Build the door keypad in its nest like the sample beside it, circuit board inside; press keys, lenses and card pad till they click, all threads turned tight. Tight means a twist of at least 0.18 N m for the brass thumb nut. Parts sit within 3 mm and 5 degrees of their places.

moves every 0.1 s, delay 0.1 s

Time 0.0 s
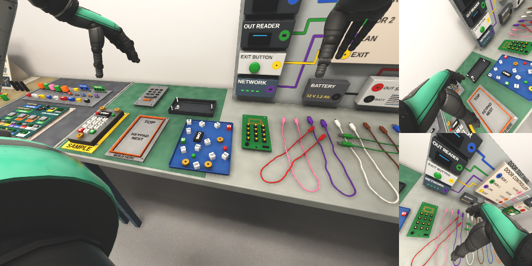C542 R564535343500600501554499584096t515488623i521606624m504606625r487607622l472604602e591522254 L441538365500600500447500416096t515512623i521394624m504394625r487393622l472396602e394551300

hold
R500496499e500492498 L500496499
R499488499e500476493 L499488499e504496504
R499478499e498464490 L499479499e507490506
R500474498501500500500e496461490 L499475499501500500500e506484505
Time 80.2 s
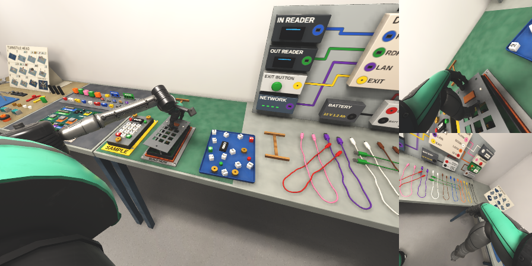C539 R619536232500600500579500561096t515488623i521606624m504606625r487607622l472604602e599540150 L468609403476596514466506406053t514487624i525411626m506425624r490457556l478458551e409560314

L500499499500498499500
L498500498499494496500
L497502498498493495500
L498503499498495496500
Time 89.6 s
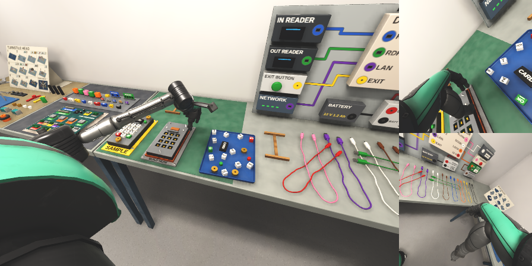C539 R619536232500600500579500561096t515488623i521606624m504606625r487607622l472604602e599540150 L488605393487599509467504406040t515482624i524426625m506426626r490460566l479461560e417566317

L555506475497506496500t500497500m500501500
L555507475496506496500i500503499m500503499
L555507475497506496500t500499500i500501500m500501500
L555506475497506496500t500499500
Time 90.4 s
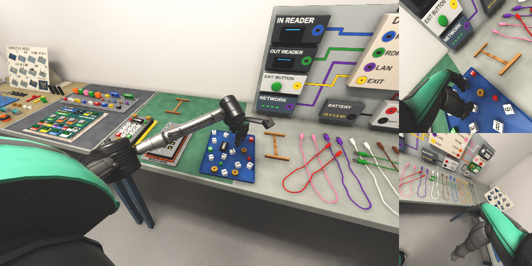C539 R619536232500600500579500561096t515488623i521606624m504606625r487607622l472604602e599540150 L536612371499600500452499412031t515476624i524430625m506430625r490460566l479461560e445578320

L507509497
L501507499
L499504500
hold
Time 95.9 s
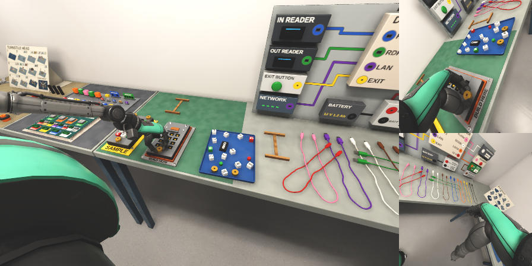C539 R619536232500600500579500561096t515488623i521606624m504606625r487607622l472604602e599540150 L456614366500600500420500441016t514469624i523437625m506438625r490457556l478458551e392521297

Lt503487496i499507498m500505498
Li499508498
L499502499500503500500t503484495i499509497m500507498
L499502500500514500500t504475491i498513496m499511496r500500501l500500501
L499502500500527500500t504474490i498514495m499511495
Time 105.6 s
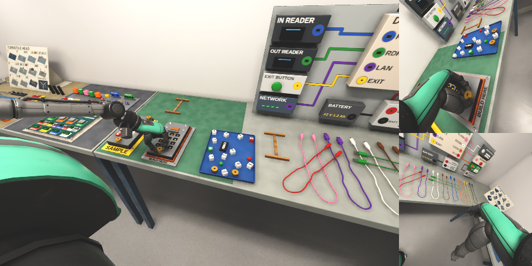C539 R619536232500600500579500561096t515488623i521606624m504606625r487607622l472604602e599540150 L456614367499600500412500453014t516468624i525437626m506439625r490459560l479460554e390528297

L501500500499555499500i497515495
L501500500500558499500t502476491
L500500501500558499500i497516494m500509496
L500500501500557500500t502474490r500500499e536529531
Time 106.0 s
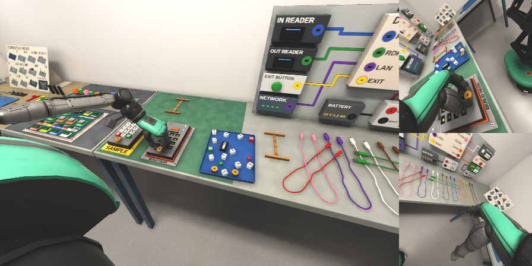C539 R619536232500600500579500561096t515488623i521606624m504606625r487607622l472604602e599540149 L456614367500600501405500531014t516468624i524437626m506440625r490458558l478459552e397542307

L500500501500557501500
L500500501500556501500t502476491i498515495
L499499501500536501500t501490497i499506498m500504498
L499498501500509501500t500501500i500499500m500499500r500500501
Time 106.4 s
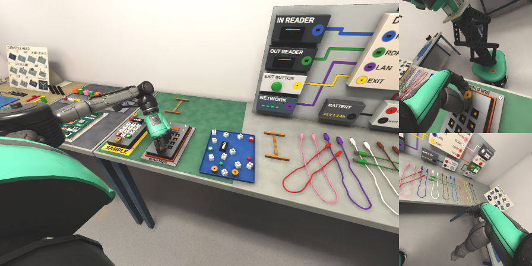C539 R619536232500600500579500561096t515488623i521606624m504606625r487607622l472604602e599540150 L456614367501600500458500591014t515467624i524437626m506440625r490458557l478459552e412552319

L499495500500481501500
L499492500500461501500t500502500i500499500m500499500
L499493500500450500500t500502500i500498500m500499500
L499496499500447500500t500505500i500496500m500496500
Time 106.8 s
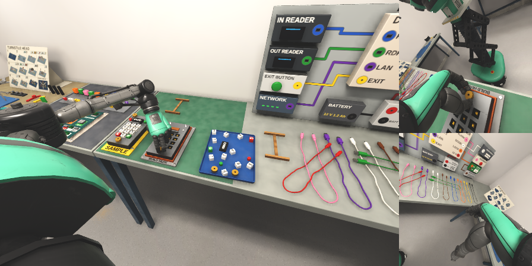C539 R619536232500600500579500561096t515488623i521606624m504606625r487607622l472604602e599540149 L456612367499600500443499582018t515469624i524435626m506437625r490458558l478459552e409551317

L500498499500447500500m500495500r500502503l500501504
L500499500500448499500r500501505l500501503
L500500499500448499500
L500500499500448500500t500498500i500504499m500502500r500501506l501501505e480469471
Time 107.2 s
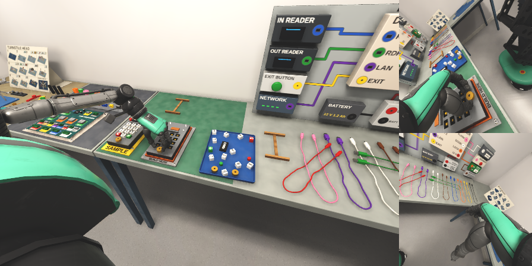C539 R619536232500600500579500561096t515488623i521606624m504606625r487607622l472604602e599540150 L456611367499600500402499521027t515474624i524432626m506433625r490459561l478460555e396539306

L500501499500453500500t500495500i500507499m500505500r500501504
L500503500500460499500t500495500
L500505499500465499500t500495500i499505500m500505500
L500504500500471500500t500496500i499499500m500504500
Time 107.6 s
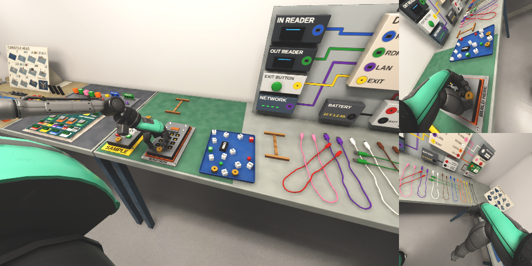C539 R619536232500600500579500561096t515488623i521606624m504606625r487607622l472604602e599540150 L456612367499600500410499456018t515470624i524437625m506436625r490460566l479461559e390529297

L501504499500477500500t501493498i499503499m500503499r500500499e503484500
L501503499500493500500t502491498i499504499m500504498r500500498l500500498
L500502500500511500500t502488497i499507499m500506498r500500497
L499501501500522499500t502488497m500507498r500500497l500500497
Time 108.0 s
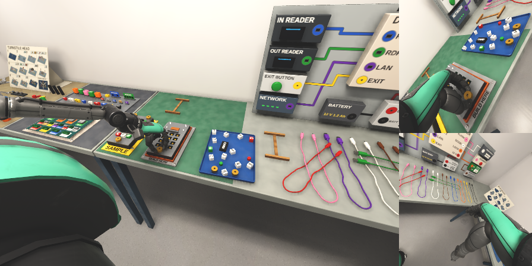C539 R619536232500600500579500561096t515488623i521606624m504606625r487607622l472604602e599540150 L456613367499600500427499431017t515469624i524438625m506438625r490460565l479461559e390523296

L500501501500525499500t501487496i499507498r500500497
L500501500500530500500t500486495i499508497m500507497r500499498l500499498
L500501500500541500500t500485495i499508497r500499498l500499498
L500501501499551499500t500484495i499509497m500508497
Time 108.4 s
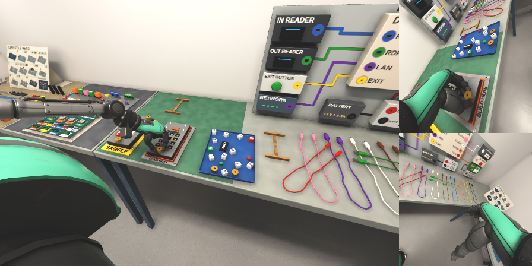C539 R619536232500600500579500561096t515488623i521606624m504606625r487607622l472604602e599540150 L456613367499600500411500455016t516469624i524438626m506439625r490460562l479461556e390529297

L501500501499556499500t500483495r499499498
L500500501500557499500t500482494i498510497m500509496l500500499
L500500501500558500500t500481494e534532533
L500500501500558500500t500480493i498511497m499510496r500499499l500499499
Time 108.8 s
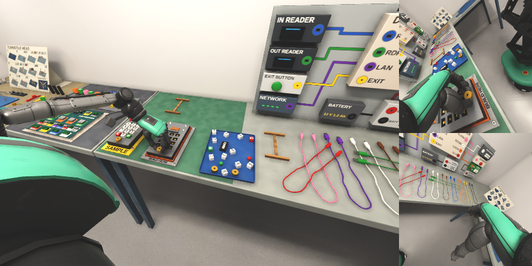C539 R619536232500600500579500561096t515488623i521606624m504606625r487607622l472604602e599540150 L456614367500600500407500536015t516468624i524438625m506438625r490459560l478460554e398543308

L500500501500558500500
L500500501500552500500t500485495i498509497m499508497e534512523
L500498501t501496499i499502499m501502499r500501500l500501500
L500497501500501501500t501501500i500499500m501499500
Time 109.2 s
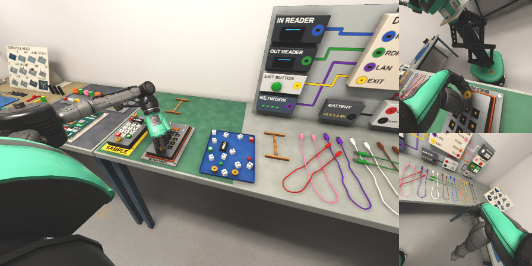C539 R619536232500600500579500561096t515488623i521606624m504606625r487607622l472604602e599540150 L456614367500600500454500589014t515468624i525438626m506438625r490458559l478459554e413551319

L499494500500475501500t501502500i500499500m501498500
L499491500500457500500t501502500i500498500m500499500
L499493500500449499500t500503500i499498500m500498500
L500497499500448499500t500504500i499496499m500495499r500500502l501500502
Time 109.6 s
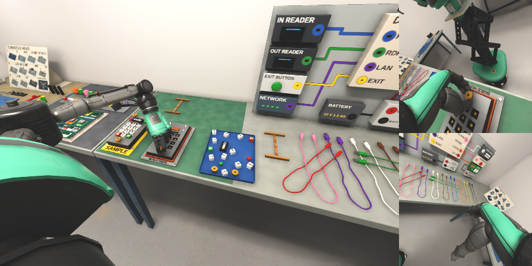C539 R619536232500600500579500561096t515488623i521606624m504606625r487607622l472604602e599540149 L456612367499600500439499579019t516470624i525436626m507436626r490459559l478460554e408549316

L501499499499448500500t500504500r500501503l501501504
L501499499499448500500t500503500m500497500r500502503
L500499499500448499500i500499500r500501503l501501503
L500500499500449499500t499497500i500502500m500503500r500500504l500500503
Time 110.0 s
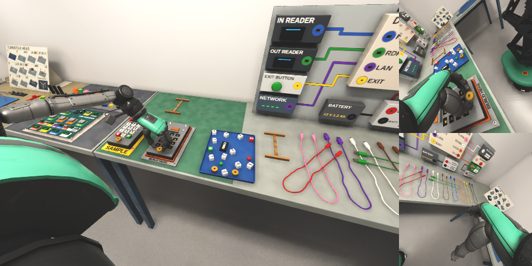C539 R619536232500600500579500561096t515488623i521606624m504606625r487607622l472604602e599540150 L456612367498600499401499516027t516474624i524432625m507431625r490460562l478461557e395539305

L500502499500456499500t500495500i500508500m500505500
L500504499500462500500i500509500m500505500l500500501
L500505500500467500500t500496500i500504500m500505500e497485491
L501504500501473500500t500497500i500499500m500505500
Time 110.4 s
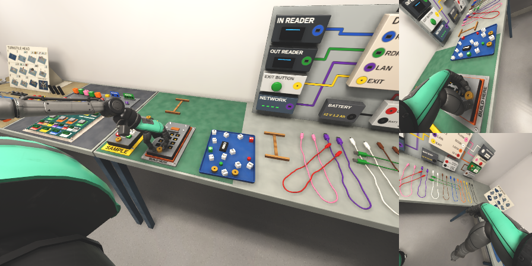C539 R619536232500600500579500561096t515488623i521606624m504606625r487607622l472604602e599540150 L456612367499600499409499458021t515471624i524436625m506435625r490460565l478461560e390528297

L500504500500481500500t500501500i499501500m500501500
L500502500500498500500t501491497i499507498m500503498r500500499l501500499
L499501500500515500500t503481493i498512496m499508496r500500497l501500497
L500501500500524500500
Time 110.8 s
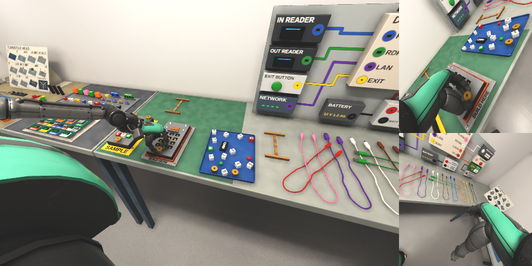C539 R619536232500600500579500561096t515488623i521606624m504606625r487607622l472604602e599540150 L456613367499600500426499432018t515470624i524438625m507437625r490460566l479461559e390524295

L500500500500526499500t502481494i498512496r500500497
L500500501500534499500t501479493i498513496m500508497r500500497l501499497
L500500501500545500500t500482494i498512496m500507497
L501499501501553500500r500500497
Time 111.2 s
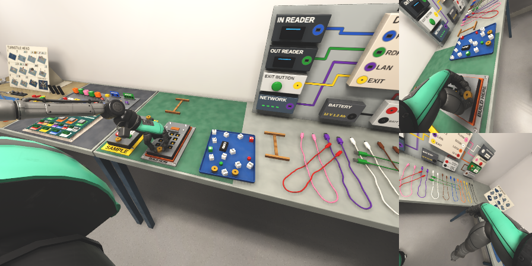C539 R619536232500600500579500561096t515488623i521606624m504606625r487607622l472604602e599540150 L456614367500600500409500459014t517468623i524438625m505439625r490460562l479461557e391531298

L501499501501557499500t500480492i497513495m500508496r500499497l500500498
L501499501500558499500t500477491i497514495m500509496l500500498
L500499501500558500500t501476490i497515494m500510495r500499498l500500498
L500499501501558501500t500476491r500499498l500499498e538523530
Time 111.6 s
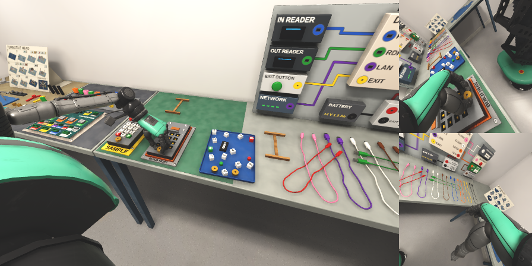C539 R619536232500600500579500561096t515488623i521606624m504606625r487607622l472604602e599540149 L456614366501600500410501544014t516467623i524438625m505439625r490460558l479460553e400544309

L500499501501557501500
L500498501501543501500t500488496i499508498m500505498l500499500
L500497501500517501500t501500500i500500501m500501500r500501501l500501501
L499495501500489501500t500501500i500499500m500499500l500501501
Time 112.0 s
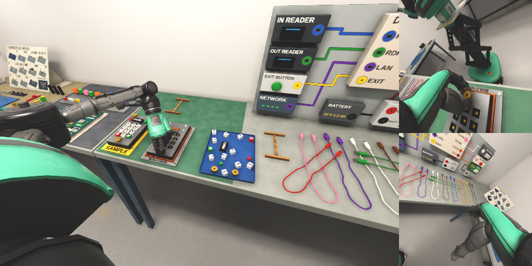C539 R619536232500600500579500561096t515488623i521606624m504606625r487607622l472604602e599540149 L456614366501600500465500594014t516467623i524438625m505439625r490459557l479459551e413552320

L499493500500466501500t500502500i499499500m500498500
L499493499500453501500t500502500i499499499
L499496500500448500500t500503500i500498500m500497500
L499499500500447500500t499504500i500496500m500496500r500500503l501500502
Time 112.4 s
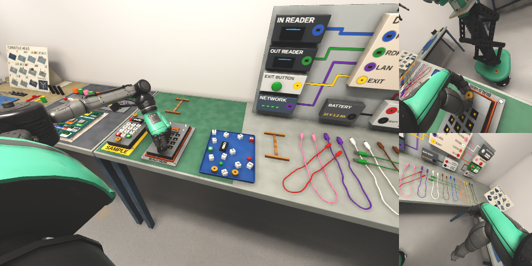C539 R619536232500600500579500561096t515488623i521606624m504606625r487607622l472604602e599540150 L456612367499600500433500575018t516469624i524436626m505437625r491460558l478460552e407549315

L499499499500447500500m501496500l500500502
L500500499500447500500t499503500r500501504l500501505
L500500499500448500500t499502501r499499504
L500502499500452500500t499496501i500506500m500504500r499500505l501500505e484474474
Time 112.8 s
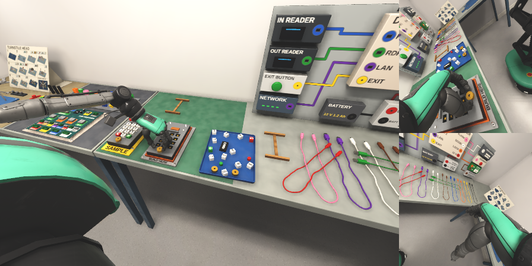C539 R619536232500600500579500561096t515488623i521606624m504606625r487607622l472604602e599540150 L456611367499600500400499508026t516473624i524432626m506432625r491460561l478461555e394537303

L499504499500458500500t500496500
L499505500500462500500t500495500i500506500m500505500e499474492
L499505500500468500500t500495500m500505500r500500501e504470498
L501505499500476500500i500502499m500504500
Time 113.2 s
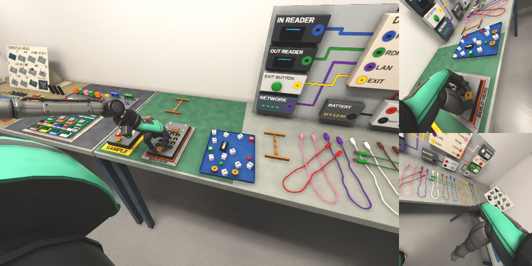C539 R619536232500600500579500561096t515488623i521606624m504606625r487607622l472604602e599540150 L456612367499600499412499453020t515471624i524436626m506436625r490460565l479461559e390526296

L501503499500484500500t501496498i499506498m500502499
L501501499t503484495i498510497m500506497r500499498l500500498
Lt504474490i498514496m500511495r500500497
L500500500t505472489i498514495m500512494l501500497
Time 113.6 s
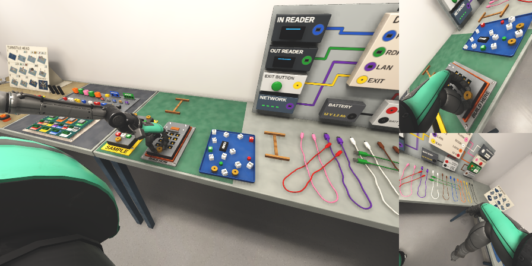C539 R619536232500600500579500561096t515488623i521606624m504606625r487607622l472604602e599540150 L456614367499600499431499428017t514470624i524439625m506438625r490460566l479461559e392520297

Lt505472489i498515495m499513495r500500497
L500500500500505500500r500500497l501499497
L499500500500514500500
L500500500500521500500i496514495r500500497l500500498e494519498
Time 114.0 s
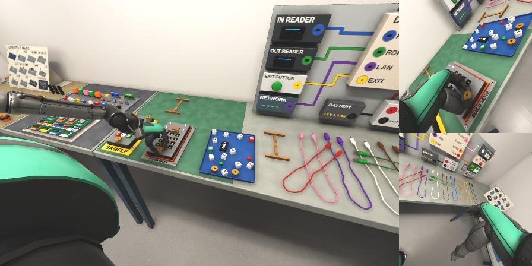C539 R619536232500600500579500561096t515488623i521606624m504606625r487607622l472604602e599540150 L456614367500600499430499428014t515469624i525440625m506439625r490460562l479461557e392520297

L500500500500523499500l500500498
L500500500501526500500e498523503
L500500501501536500500i497515494r500499497l500499498
L501500501500547500500
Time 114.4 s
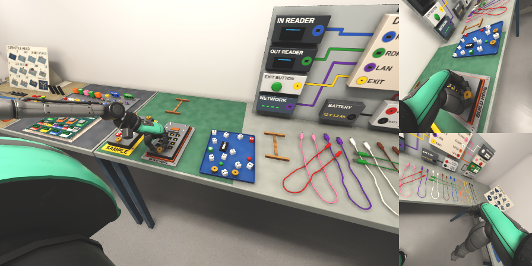C539 R619536232500600500579500561096t515488623i521606624m504606625r487607622l472604602e599540150 L456614367500600500410500456014t515468624i524439626m505440625r490460559l479460554e390529297

L501500501500552499500
L500500501501552500500r500499499l500499498
L500499501501552500500
L500499501501552500500
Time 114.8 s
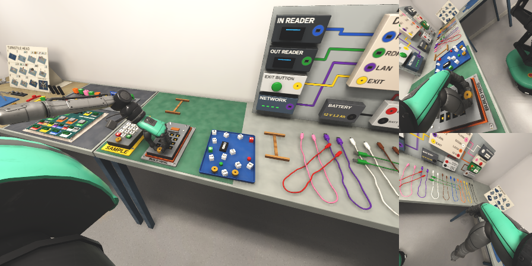C539 R619536232500600500579500561096t515488623i521606624m504606625r487607622l472604602e599540149 L456614367500600500401500516013t515468624i525439626m505440625r490459557l478459552e397541307

L500499501501552500500i496516494r499498499
L499499501501552501500e534516525
L499500501501552501500
L499499501501546501500t502481493i497511496m500508496
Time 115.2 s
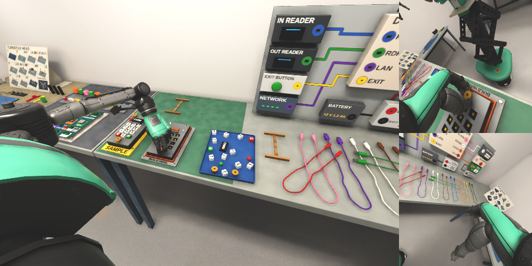C539 R619536232500600500579500561096t515488623i521606624m504606625r487607622l472604602e599540149 L456614367501600500439501580013t515468624i525439626m505440625r490457556l478458551e410550318

L499498501t501494499i499503499m500502499r500501500
L499497501500498501500t500501500i500499500m500499500
L499494500500472501500t500502500i500499500m500499500
L499492500500453501500t500502500i500499500m500499500
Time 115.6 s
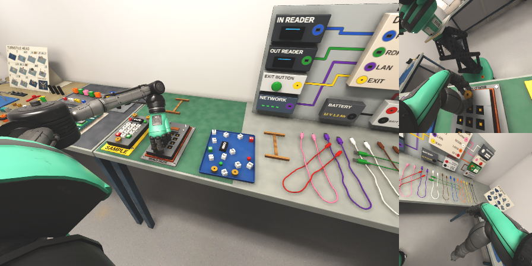C539 R619536232500600500579500561096t515488623i521606624m504606625r487607622l472604602e599540150 L456613367501600500481500598016t515469624i526438626m505438625r490458556l478458550e416552321

L499495500500444501500t500503500i500499500m500498500
L499498499500443500500t500506500i500494500m500494500r500501502l500501501
L499499499500443500500t500504500i499494500m501495500r501503503l500501503
L499500499500442500500i498496499m501496500r500501506l501502506
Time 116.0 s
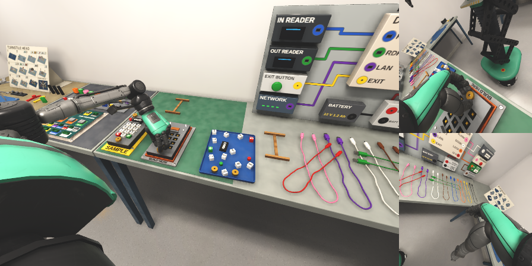C539 R619536232500600500579500561096t515488623i521606624m504606625r487607622l472604602e599540150 L456612367499600500420499560021t515472624i526435626m505436625r490458556l478458551e403547313

L500500499500442500500l501501504
L500501499500445500500t500496501i499506500m501504500r500500507l501501506e479468470
L500502499500453499500t500495500i500504500m501505500
L500504499501461499500t500495500i500505500m500505500
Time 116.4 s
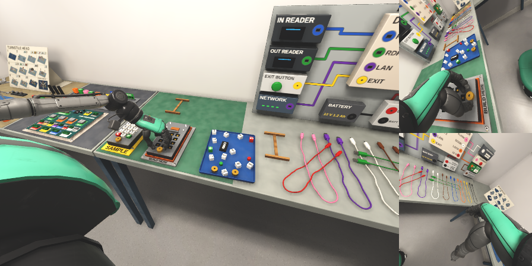C539 R619536232500600500579500561096t515488623i521606624m504606625r487607622l472604602e599540150 L456612367498600499401498483026t515474624i524432625m506433625r490460563l478460556e392533300

L499506499500466500500t500495500i500506500m500505500
L500504499500471500500t500496500m500504500
L501503499500477500500t501495499i499503499m500503499
L501503499500493500500t503484494i498507497m500507496r500500498l500500498
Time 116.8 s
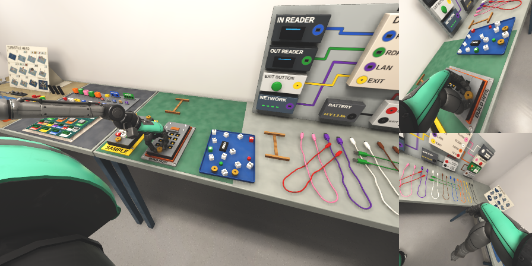C539 R619536232500600500579500561096t515488623i521606624m504606625r487607622l472604602e599540150 L456613367499600500422499437017t514470625i525437626m506438626r490460566l479461559e390525295

L500502499500512500500t505474489i497511495m499512494r500500497
L499502500500523500500t505473489i498512495m499512494l501500497
L500501500500526499500t504474490i498515495m499513495r500500497
L501501500500534499500r500500497l501499498
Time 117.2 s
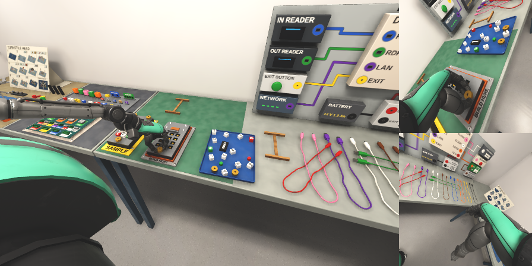C539 R619536232500600500579500561096t515488623i521606624m504606625r487607622l472604602e599540150 L456614367499600500417499444014t516467624i523437625m506439625r490460564l479461557e390526296

L501501500500544500500m500512495l500500498
L501501500500551500500r500500497l500500498
L501500500500553500500
L500500500499553500500r500499497l500499498
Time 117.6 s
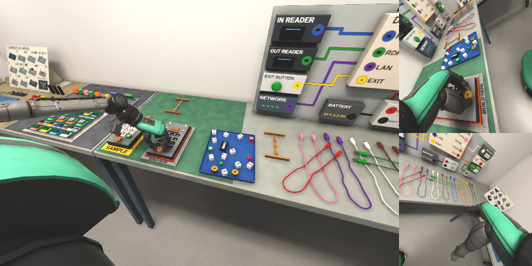C539 R619536232500600500579500561096t515488623i521606624m504606625r487607622l472604602e599540150 L456614367499600501400499499014t516468624i524437625m506440625r490460561l479460555e393536302

L500500500499552500500
L499500500500552500500
L499501501500552500500t502474489r499499498l500499498
L499500501500552500500e534514522
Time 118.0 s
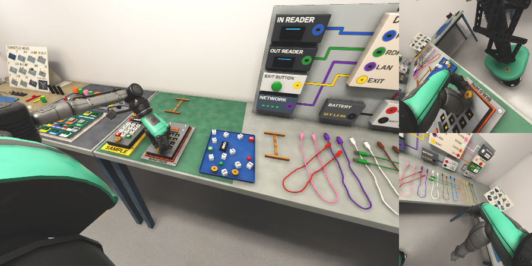C539 R619536232500600500579500561096t515488623i521606624m504606625r487607622l472604602e599540150 L456614367500600501427500568014t516468624i524437625m506440625r490459558l479459553e405548314

L499500501500551501500t501476491i497514495m500511495r500499499
L499500501500534501500t501489497i499506498m500505498l500500501
L499499501500509501500t501501500i501500500m500501500r500501501
L498496501501481500500t501501500i500499500m499500500r500501501
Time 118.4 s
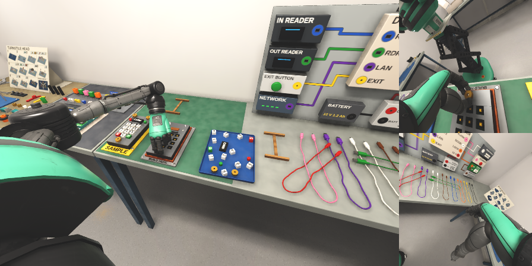C539 R619536232500600500579500561096t515488623i521606624m504606625r487607622l472604602e599540150 L456614367500600500485500599014t515467624i524437626m506439625r490459556l478458551e417553322

L498493501501458500500t500502500i500499500m500499500
L499493500500445500500t500502500i499498500m500499499
L500495499499442500500t500504500i500496500m500498499
L500498499499442500500t500505500m500495499r500500503l500500502
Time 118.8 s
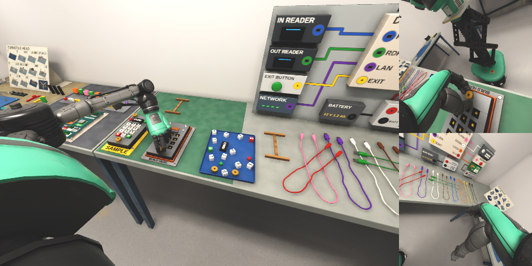C539 R619536232500600500579500561096t515488623i521606624m504606625r487607622l472604602e599540149 L456612367499600501441499581019t515470624i524435626m506437626r490460557l478459552e409551317

L501498500500442499500r500501504l501503503
L501499500500441499500r500501504l501502504
L500499499500442499500t500499500i499503499m500501500r500500506l501502506e476464469
L500500499500448499500t500496500i499507499m500504500
